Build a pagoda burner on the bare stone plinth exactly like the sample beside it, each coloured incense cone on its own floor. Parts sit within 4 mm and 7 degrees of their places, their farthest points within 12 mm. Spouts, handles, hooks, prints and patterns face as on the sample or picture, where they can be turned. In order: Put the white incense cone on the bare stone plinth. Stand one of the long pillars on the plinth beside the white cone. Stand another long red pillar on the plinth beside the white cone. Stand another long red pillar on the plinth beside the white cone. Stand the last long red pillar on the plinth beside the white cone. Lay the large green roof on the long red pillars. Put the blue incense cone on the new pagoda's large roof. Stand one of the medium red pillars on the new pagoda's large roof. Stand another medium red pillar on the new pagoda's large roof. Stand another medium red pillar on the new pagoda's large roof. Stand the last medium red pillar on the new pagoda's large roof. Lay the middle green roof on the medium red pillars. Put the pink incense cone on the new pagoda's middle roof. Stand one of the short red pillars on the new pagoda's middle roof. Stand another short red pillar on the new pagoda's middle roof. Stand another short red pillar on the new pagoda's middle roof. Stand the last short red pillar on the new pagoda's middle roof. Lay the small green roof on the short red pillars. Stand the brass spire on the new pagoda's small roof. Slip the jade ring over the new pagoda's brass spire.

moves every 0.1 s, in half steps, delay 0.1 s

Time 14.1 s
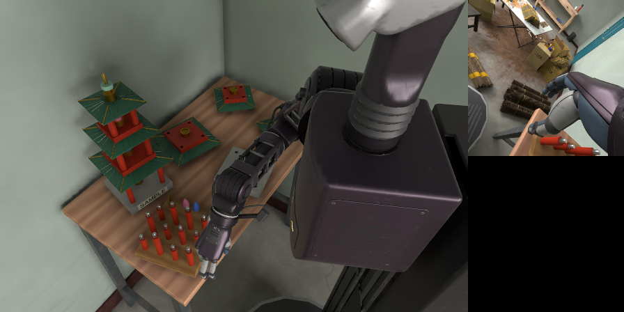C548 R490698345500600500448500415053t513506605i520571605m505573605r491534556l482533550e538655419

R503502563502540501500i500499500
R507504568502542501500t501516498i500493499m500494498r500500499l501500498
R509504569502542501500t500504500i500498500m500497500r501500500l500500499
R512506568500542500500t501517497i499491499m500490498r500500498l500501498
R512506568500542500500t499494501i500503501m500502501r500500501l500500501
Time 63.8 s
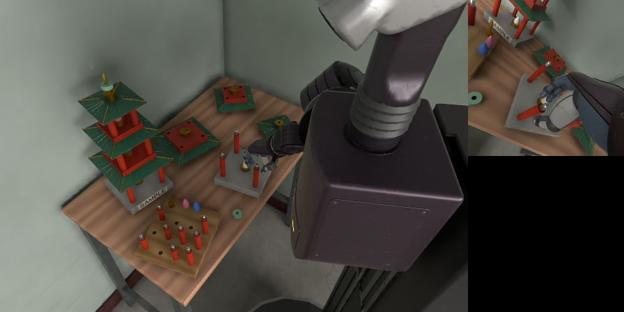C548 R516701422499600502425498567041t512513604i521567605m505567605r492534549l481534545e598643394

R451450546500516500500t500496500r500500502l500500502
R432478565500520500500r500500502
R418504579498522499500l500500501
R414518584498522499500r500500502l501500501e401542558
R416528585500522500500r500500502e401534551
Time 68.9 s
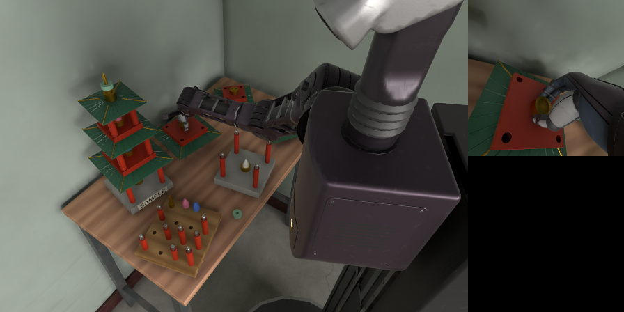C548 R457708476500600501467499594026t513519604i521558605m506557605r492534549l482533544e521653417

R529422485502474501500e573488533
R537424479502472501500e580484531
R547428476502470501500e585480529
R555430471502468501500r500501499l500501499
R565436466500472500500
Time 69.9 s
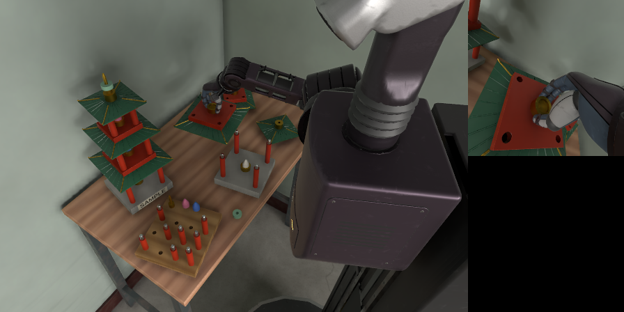C548 R485680463498600503433497574026t513519604i521558605m506557605r492535547l482535543e563646424

R588492426e594482457
R580488418496504499500e588478455
R570494423496502499500e575484451
R558504434496498499500e562492446
R538520454498496499500e542498455
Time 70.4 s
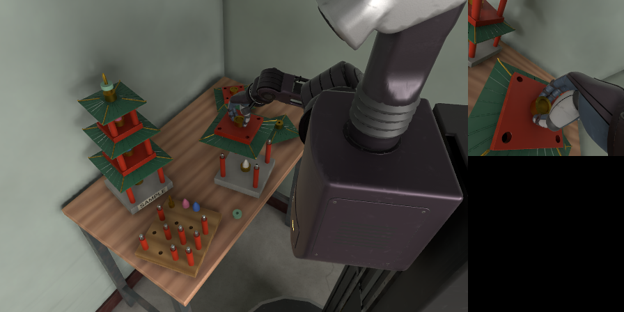C548 R505679445500600501433499574026t513519604i521558605m506557605r491536547l482535543e585643413

R520528475e523502472
R505526491500498500500
R499518497
hold
hold
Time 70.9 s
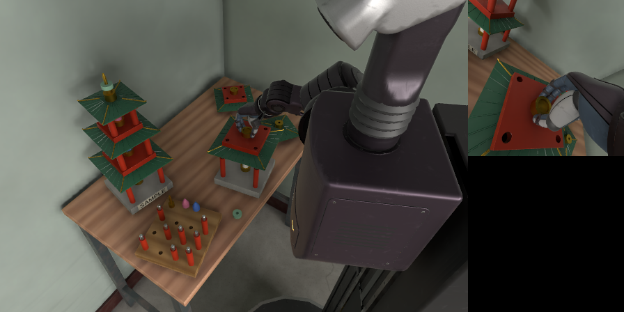C548 R509684441500600500431499573026t513519604i521558605m506557605r491536547l482535543e591643406

hold
hold
R499498497
R498500499
R497504501501502498500
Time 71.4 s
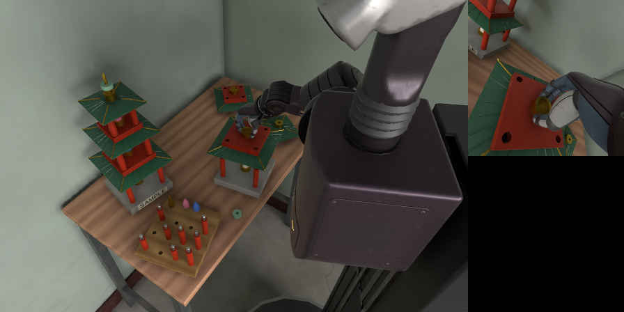C548 R509684441500600501431499573026t513519604i521558605m506557605r491536547l482535543e591644406

R497504503503502499500
hold
hold
hold
hold
hold
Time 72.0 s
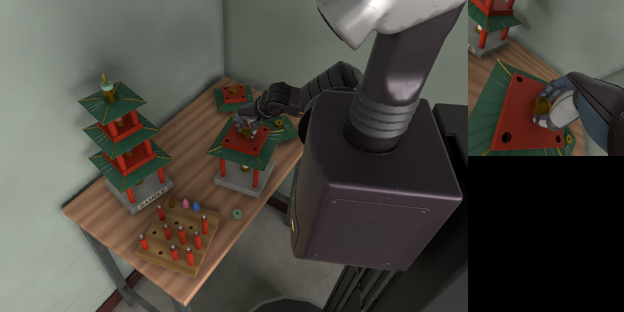C548 R509685442500600502432499573026t513519604i521558605m506557605r491536547l482535543e590644406

hold
R497498497
hold
hold
Rt504529489i497484495m499487494r500501500
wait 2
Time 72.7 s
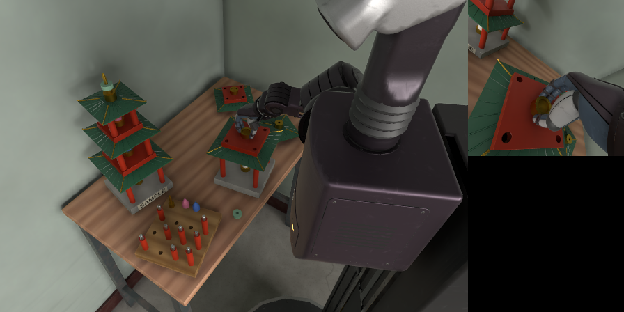C548 R509685441500600501432499573026t513519604i521558605m505557605r491536547l482535543e590644406

R500498500
R500500500
R501504498
R499506497
R499504497
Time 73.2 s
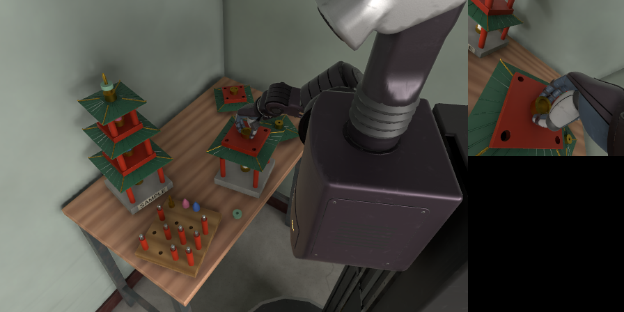C548 R509686442500600502432499573026t514519604i521558605m505557605r491536547l482535543e590645406

hold
hold
R499494497
R499486497
hold
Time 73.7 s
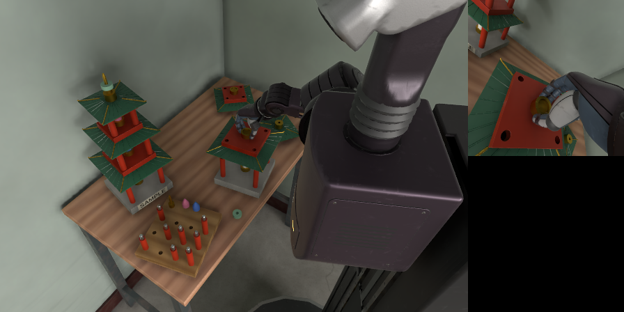C548 R509686442500600501432499573026t514519604i521558605m505557605r491536547l482535543e590645406

R499490497
hold
hold
Rt502529489
R496500499499498502500
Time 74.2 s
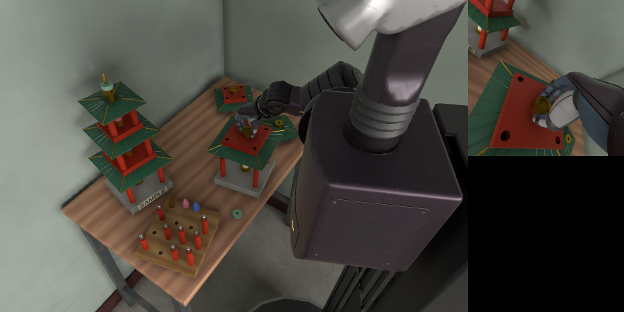C548 R509684442500600502432499573026t514519604i521558605m505557605r491536547l482535543e590644406

R496502499497494503500
R498502499497494503500
R498500499497496501500
R498498499
hold
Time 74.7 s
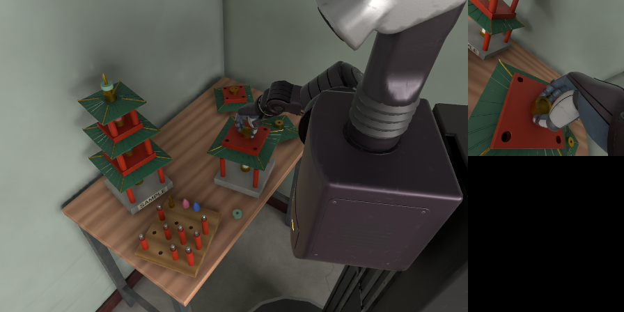C548 R509685442498600499430499571026t513519604i521558605m505557605r491536547l482535543e591643406

hold
R499500497
R499504496
R499506496
R499506497
hold
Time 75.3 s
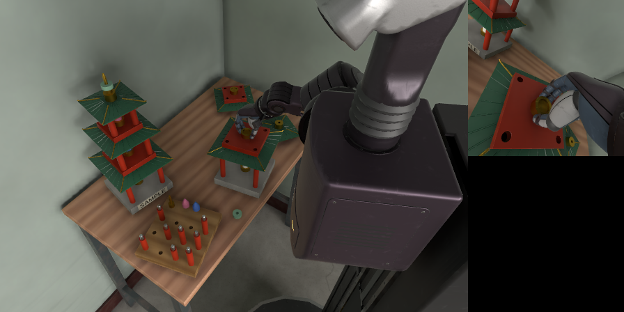C548 R509686442499600499430500571026t513519604i521558605m505557605r491536547l482535543e591643406

hold
hold
R499504497
R499508497
R499512497
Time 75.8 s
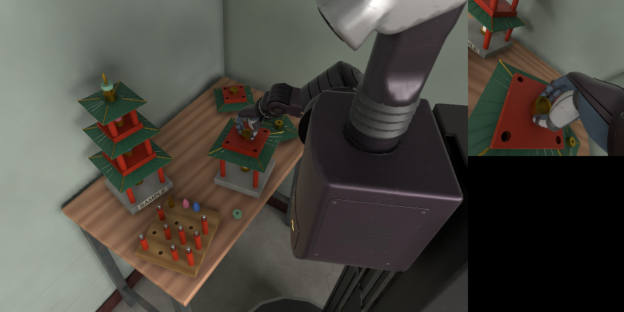C548 R509687442499600499430499571026t513519604i520558605m505557605r491536547l482535543e591644406

R499512497t501529489m500488495
R498512499
R498512499
hold
R499506497501500498500
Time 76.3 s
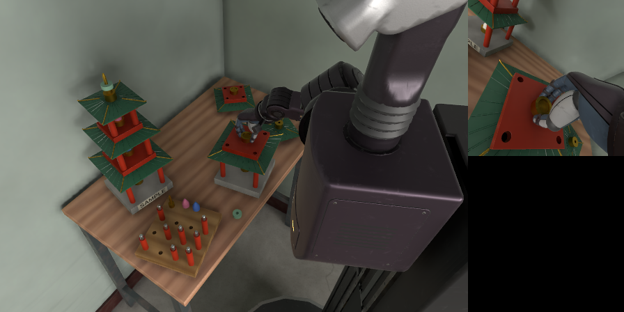C548 R509690442498600500430499571026t512519604i520558605m505557605r491536547l482535543e590645405

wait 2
Rt501522494i498487497m500491497
R498502499t500508498i499496499m500497499
Rt500499500i500501500m500501500
R498500499t500497500i500503500m500503500
R499496497t500496500i500505500m500505500
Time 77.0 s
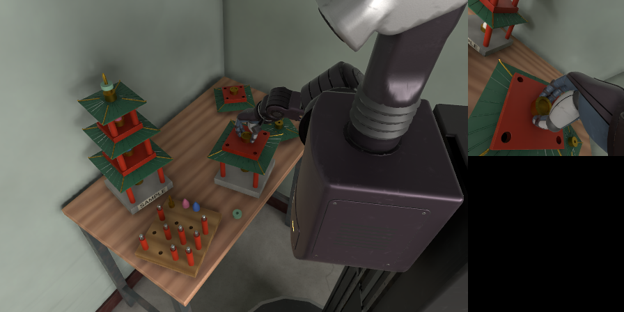C548 R509690442499600500430499571029t512517604i520559605m505558605r491536547l482535543e590645405

R499490497t500491500i500510500m500511500r500498502l500500502
R496476494500494500500t500494500i500506500m501507500r500499502l500499503
R491466490500488500500t500497500r500498506l501498505
R477468477500476500500r500499504l500499503
R462480463500466500500t500501500l500500503
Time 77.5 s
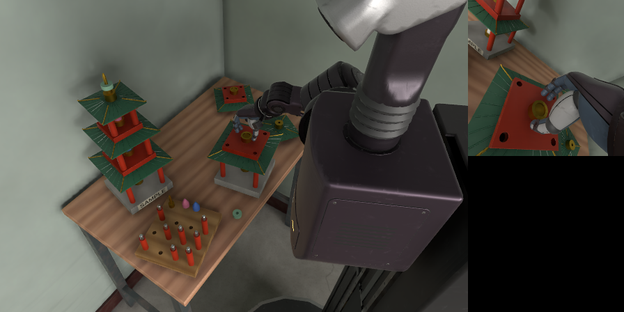C548 R508685441499600500426499567045t512510604i520568606m505567605r491534551l482533547e591643407

R454494451500460500500r500500502l500500501
R449506448501458498500l501500501
R449514448500458500500r500500502l501500501
R449518448500456500500r500500502l500500501
R453524449500458500500l500500501
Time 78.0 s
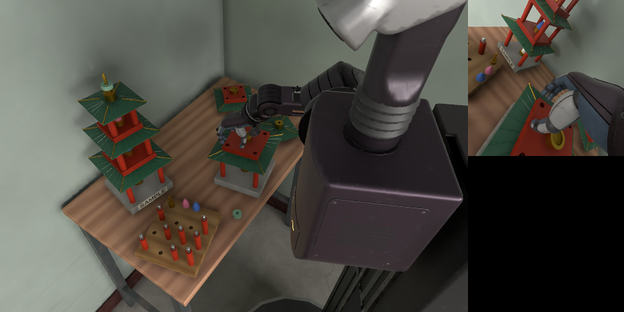C548 R497685429499600500408499539044t512511604i520568606m505567605r492534554l482533549e586640415

R456528450500458500500
R460536452500458500500
R463542455500458500500
R462544457500458500500
R461542456498458499500
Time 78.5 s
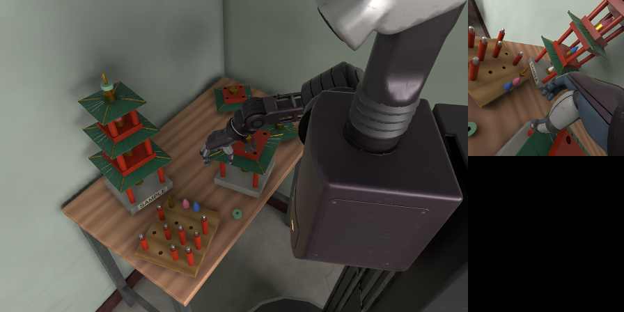C548 R487694418500600500400500504044t512511604i520568606m506567605r492534555l482533550e577639423

R456538457498458499500
R454534456500458500500
R454534458500458500500
R454536458500458500500
R459540462500458500500
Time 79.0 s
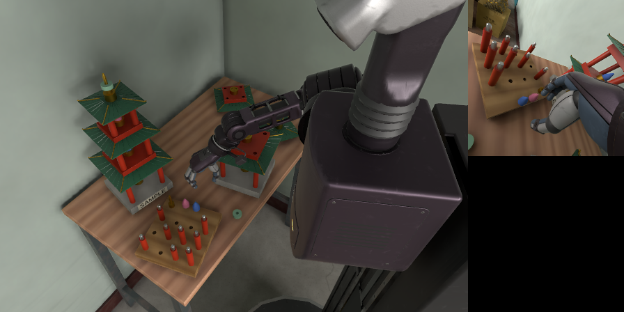C548 R477703408501600500405500469044t512511604i520568606m506567605r492534555l482533550e562640430

R465544466500460500500
R477542477499468502500
R488538487499478502500
R496528494500488500500
R499518496
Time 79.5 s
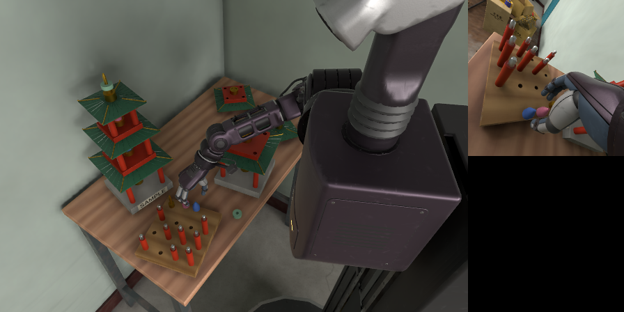C548 R471713402500600500417500445044t512511604i520568606m506567605r492534555l482533550e549644429

hold
hold
hold
R503512499t500506500i499494500m500495500
R502524501t500512500i499488500m500488500
R503534499t500512500i500488500
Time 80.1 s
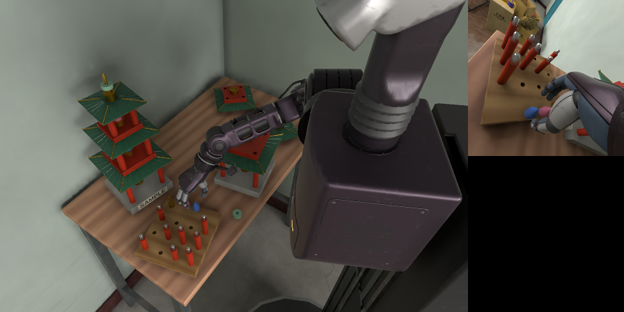C548 R471715402500600500417500444042t512512604i520566606m505566605r492534555l482533550e548645428

R500534500499500502500t500511500i500494500m500490500
R501530498t500503500i500495500m500495500
R501520498t500503500
R499510497t500502499i500496499
R499504497t501508498i499496499m500497499r500500498l500500499
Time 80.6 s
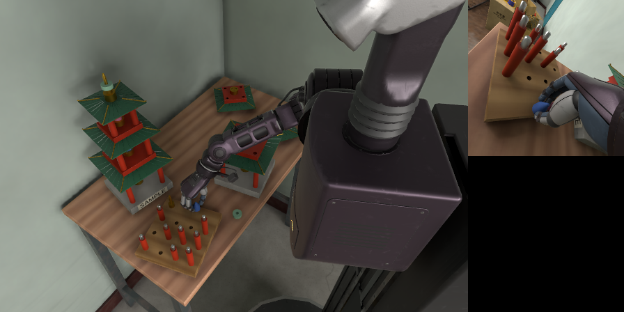C548 R471723402500600499417499444017t512524605i520554606m506554605r492534555l482533550e547649426

Rt501510497i499495498m500496498l501500498
R501500498t501510497r500500497
R501496498t501510497i499494498m499495498l501500498
R501488498t501510497r500500498l500500498
R500474500500506500500r500500498l500500498
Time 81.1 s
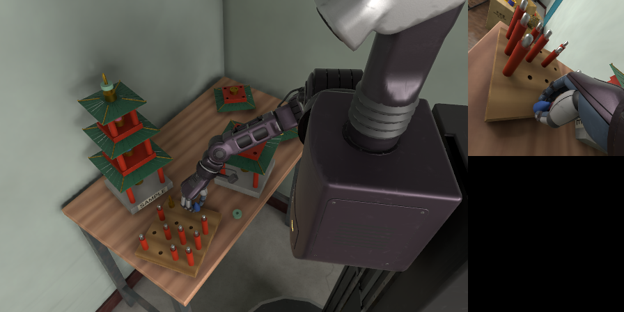C548 R471723402500600499417499444015t512525604i520553605m505553605r492534553l482533548e547649425

R503460503500514500500r500500498l500500498
R510446512500524500500t501511497r500500498
R520438520500530500500r500500498l500501498
R527432531500536500500
R533430537501540498500
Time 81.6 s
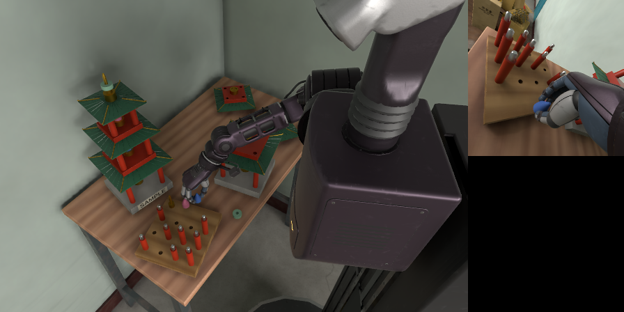C548 R473713404500600499410499456014t512525604i520553605m505553605r492534550l482534545e553644429

R538432543501542498500r500501499l500501499e564464506
R539432546500542500500e564468500
R538434548500542500500e564472493
R540434548500542500500
R543438552501542498500r500501499
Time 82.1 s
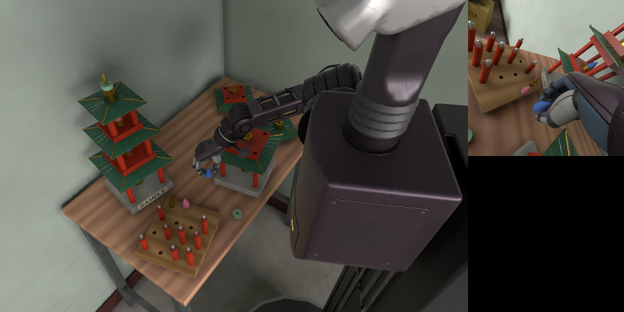C548 R482696415500600499401500488014t512526604i520553605m505553605r492534548l482535543e568635430

R549442552501542498500
R555448554501544498500
R559454553500544500500
R563460555500544500500e559514443
R564468553501542498500e548534432
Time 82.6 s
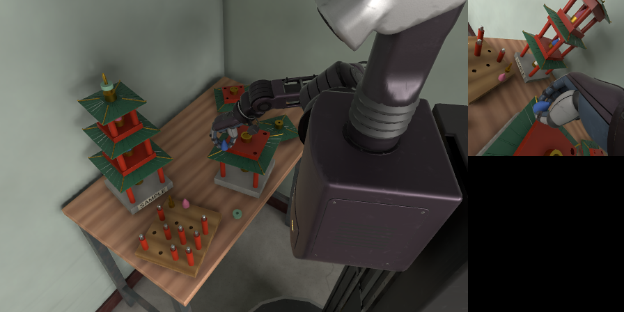C548 R495681430499600499404500528014t512526604i520553605m505553605r492535547l482535543e586632421

R563480550501540498500e538544429
R556496546501536498500e529530444
R540516531501528498500
R520530516501520498500
R505530504500510500500
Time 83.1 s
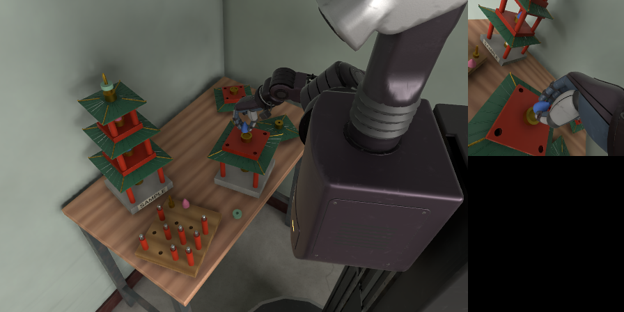C548 R508679440500600500415500553014t512526604i520553605m505553605r492535547l482535543e592638410

R498518499
R498508499t500511497r499501499
hold
hold
hold
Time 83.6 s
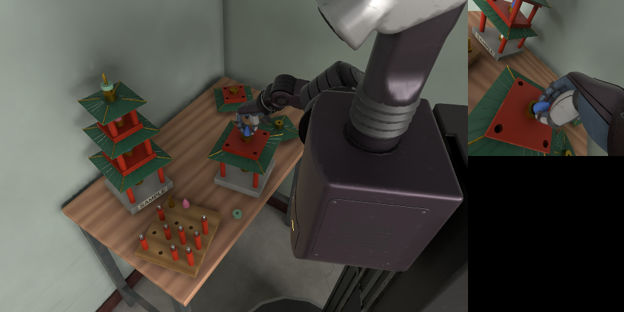C548 R509683441500600500418500557014t512526604i520553605m505553605r491536547l482535543e592640407

R497502497502500501500
R495506496504500501500
R495508496
R496508499
R498510499
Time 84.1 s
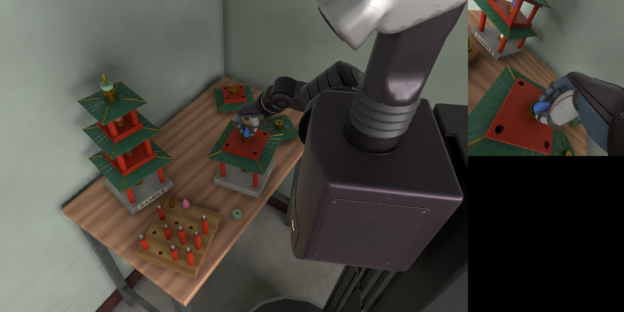C548 R509684441499600501418499557014t512526604i520553605m505553605r491536547l482535543e592641406

R498508499
R499506497
hold
hold
hold
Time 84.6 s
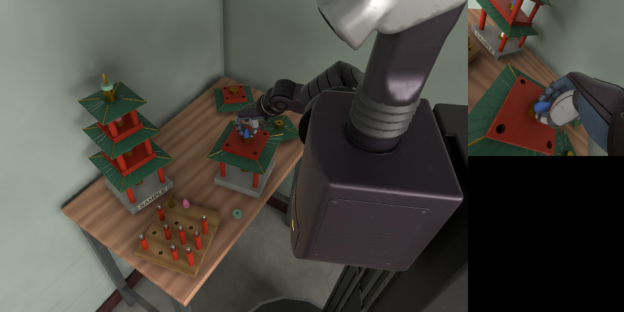C548 R509686441499600501418499557014t511526604i520553605m505553605r491536547l482535543e592642406

Rt501505499i500497499m500497499
R496502499t500501500i500499500m500499500
Rt500498500i500502500m500502500
R498500499t500496500i500505500m500505500
R498494499t500490500i500512500m500511500r500500501l500500501
R498486499t501490500i500513500m500510500r501497503l500500503
R499474497t501493500i500507500r500499504l500499503
R496464494r500499503l501498505
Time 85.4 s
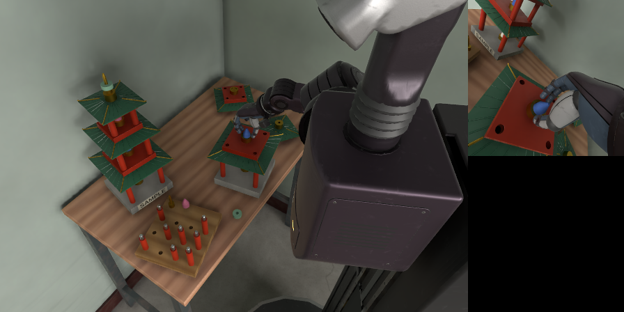C548 R509685441499600501418499557034t512516604i520563605m505562605r491535548l481535544e592642406

R483460483500496500500r500500505l501498503
R467470467500492500500l501499502
R451496448500486500500r500500504l500500501
R443522433500484500500r500500502l500500502
R446544421500484500500
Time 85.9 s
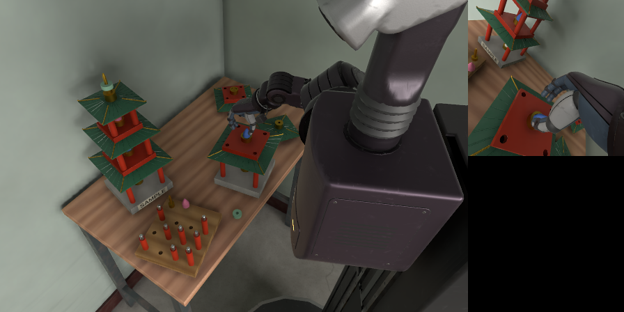C548 R504678436499600501415498553039t512513604i520565605m505565605r492534554l482533549e590641410

R452556410498484499500
R459556402498482499500
R463550395500480500500
R462536393500480500500
R458524391498482499500
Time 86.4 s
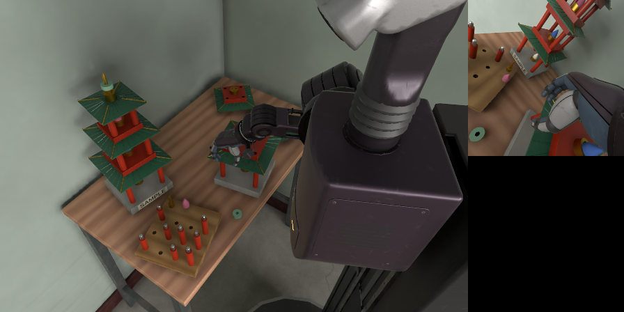C548 R493690414499600501408499540039t512513604i520565605m505565605r492534556l482533550e582652404

R452514391498482499500
R451512395498482499500
R453514406500484500500
R459524419500486500500
R472532443498488499500
